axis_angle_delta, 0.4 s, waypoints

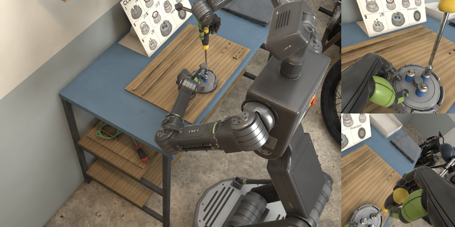R 455 -251 271, 1 -1 -100, 15 -99 1, 30, tips 15 24 124, 21 69 126, 4 69 126, -12 69 122, -28 71 109. L 442 -182 57, -21 -62 -76, -94 33 -1, 11, tips 19 -28 124, 17 -64 125, 7 -44 73, -10 -41 65, -21 -39 59. Base. Camera -167 980 1434, 34 -53 -78, -84 -55 1

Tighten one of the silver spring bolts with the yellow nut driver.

right position: 0.1 0.0 0.0; gripper: 1.2; thumb: 0.0 0.7 -0.1; index: 0.0 -0.6 -0.1; middle: 0.0 -0.4 -0.1; ring: 0.0 -0.8 0.0; little: 0.0 -0.7 0.0
left position: -0.1 0.2 -1.0; rotation: 0.90 0.42 0.11 1.2; gripper: 1.3; thumb: -0.3 0.1 0.0; index: -0.1 -0.2 0.1; middle: 0.0 0.0 0.0; ring: 0.0 0.0 -0.1; little: 0.0 0.0 0.0
base: 0.0 0.0 0.0
